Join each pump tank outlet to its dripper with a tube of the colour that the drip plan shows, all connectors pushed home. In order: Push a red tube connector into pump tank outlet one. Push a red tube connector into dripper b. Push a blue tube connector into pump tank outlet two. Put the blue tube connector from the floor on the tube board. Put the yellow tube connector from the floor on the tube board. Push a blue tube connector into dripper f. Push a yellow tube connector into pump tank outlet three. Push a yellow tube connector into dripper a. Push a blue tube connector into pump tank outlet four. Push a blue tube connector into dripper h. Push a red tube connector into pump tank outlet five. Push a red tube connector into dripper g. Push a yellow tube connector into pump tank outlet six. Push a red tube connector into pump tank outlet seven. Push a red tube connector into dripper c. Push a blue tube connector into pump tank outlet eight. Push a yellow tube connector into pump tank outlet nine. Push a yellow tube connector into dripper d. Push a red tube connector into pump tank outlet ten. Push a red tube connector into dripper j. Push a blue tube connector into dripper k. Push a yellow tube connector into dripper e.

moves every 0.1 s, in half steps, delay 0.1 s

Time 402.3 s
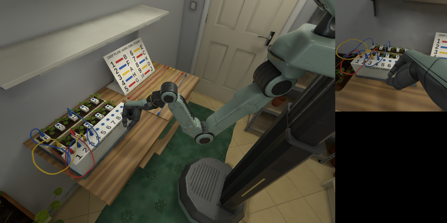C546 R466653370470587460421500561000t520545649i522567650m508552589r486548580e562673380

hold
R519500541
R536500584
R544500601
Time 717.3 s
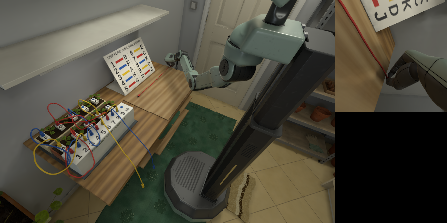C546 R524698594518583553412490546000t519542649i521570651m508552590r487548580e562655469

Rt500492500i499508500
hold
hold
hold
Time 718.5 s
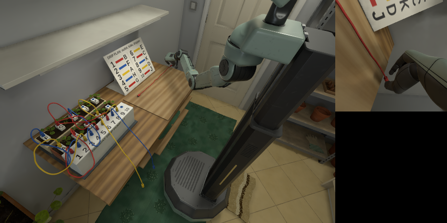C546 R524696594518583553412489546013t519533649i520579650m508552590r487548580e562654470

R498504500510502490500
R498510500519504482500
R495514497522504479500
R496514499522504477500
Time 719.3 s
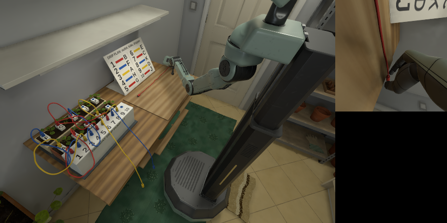C546 R525700595539560570413500549013t519533649i520579650m508552590r487548580e557660462

R500500500
hold
Rt500501500i500499500
R500504500
R500508500t500504500i500497500
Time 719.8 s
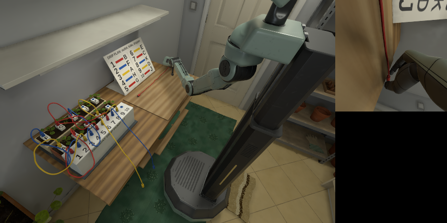C546 R525700595539559570413500549013t519534649i520579650m508552590r487548580e557660462

Rt500506500i501494500
Rt500506500i501493500
R500500498t500506500i501493500
Rt500505500i500493500
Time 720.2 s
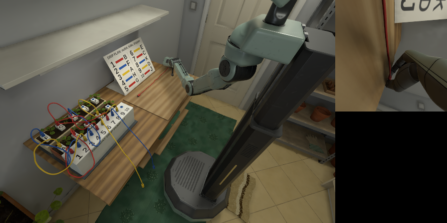C546 R525701595539559570413500549003t519540649i521572651m508552590r487548580e557660461

Rt500501499i500497499
Rt501504498i501494498m500500499r500500499
Rt501509497i502492497m500499496r500500496
hold
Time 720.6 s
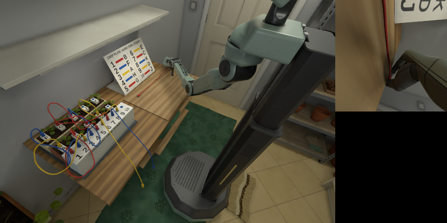C546 R525701595539559570413500549001t520540649i521570650m508552589r487549579e557660461

Rt501508498i501494498m500500496r500500496
Rt500505499i500496499m500500496r500500497
Rt500504499m500500496r500500497
Rm500501497r500501498
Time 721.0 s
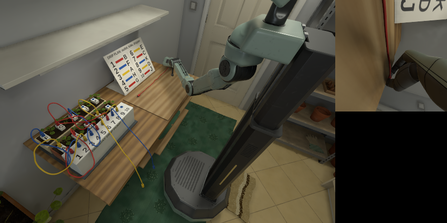C546 R525701595539559570413500549001t519541649i522570651m508552583r487549574e557660461

R500494500498500500500t501505499i501494498
R500472500495502505500t501506499i501493498m500501499r500501498
R499444496490502510500t501507498m500500498
R498422480480504514500m500500498r500501498
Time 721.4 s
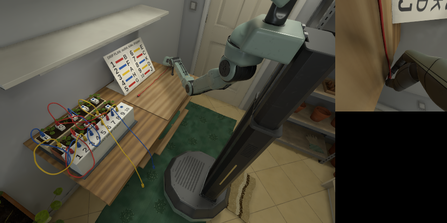C546 R524697595538562568413499550001t520541649i522569650m508553581r487550572e558660462

R499412465475506517500t500508498i501493498m500500498r500501498
R497408458472506522500t500509497i501491497m500501498r500501498
R497406454470508523500t501510497i502490496m500501497r500501498
R498406451468508523500t502511497i502488496
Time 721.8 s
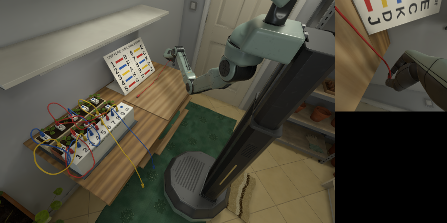C546 R523678587530579554416496553001t519541649i521569650m508554578r487551569e558657465

R498406449468508523500t502513496i502488496
R497406445470508523500t502514496i502486496r500500499
R496408444472506522500
R496410440472506520500i502486495m500500499
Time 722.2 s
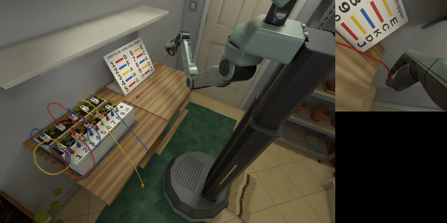C546 R522658574517592534420493559001t519542648i522569650m508554576r487552568e559651472

R495412438471506518500
R493416436473506518500
R494418432477506517500
R496418429480504521500
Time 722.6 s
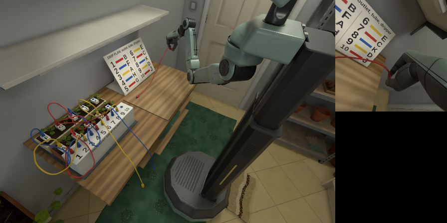C546 R520639559504599516423493563001t519542649i522569650m508554576r487551567e559645477

R496420429483504524500
R498428433490504529500
R499436435493502534500
R499436437491498537500
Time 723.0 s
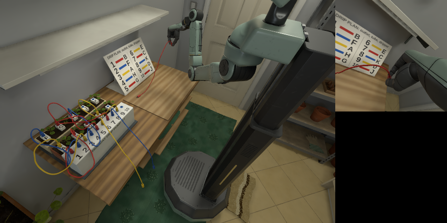C546 R518623543485599508427484566001t519542649i522569650m508554576r487551567e563645478

R497434437487496537500
R497432435483496536500
R496430431481496535500
R496428429478494531500
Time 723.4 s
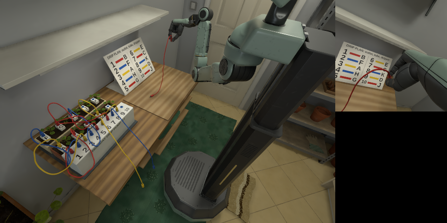C546 R516607529459591499432470567001t519541649i522569650m508554576r487551567e569644479

R496426429475492528500
R496424429473492526500
R494424430472492522500
R492424430472492520500
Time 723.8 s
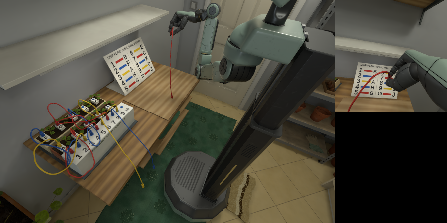C546 R515591512442580482435469569001t519541649i522569650m508554576r487551567e572639484

R493430434473492516500
R495456458482494510500
R499484486
Rt502512496i502489496
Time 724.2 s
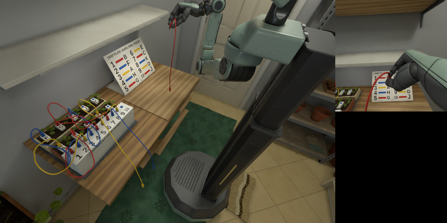C546 R513578500436570468435473571001t519541649i522569650m508554576r487551567e573634487

Rt501508498i501493498
Rt501507498i501495498m500500501
Rr500500501
Ri501494498m500500502
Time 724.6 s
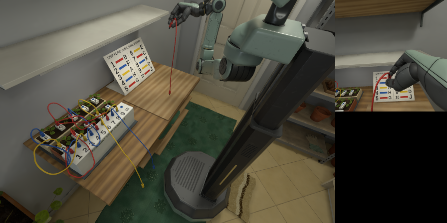C546 R513578500436570467434473571002t519541649i522570650m508554576r487551568e573634487

hold
hold
hold
B497500500
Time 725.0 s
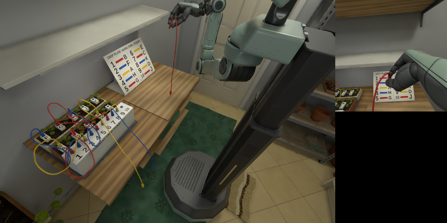C546 R513578501436570467435473571001t519541649i522570650m508554578r487551568e573634487

B489500500
R502498498 B477500500
B465500500
B456500500
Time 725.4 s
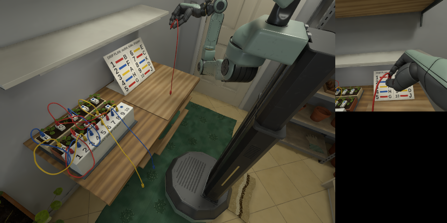C546 R518579498436570467434473571001t519541649i522570650m508554578r487551568e581634482

B450500500
B447500500
B446500500
B449500500
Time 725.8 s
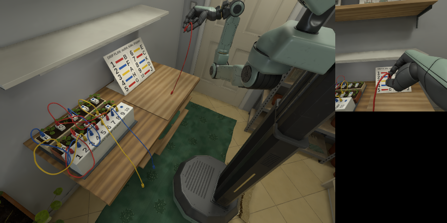C546 R539578487436570467435473571001t519541649i522570650m508554578r487551568e601634471

B455500500
B464500500
B475500500
B487500500
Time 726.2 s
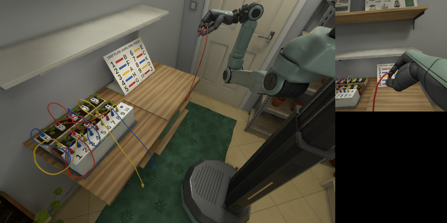C546 R556578478436570468435473571001t519541649i522570650m508554578r487551568e616634464

hold
hold
hold
hold
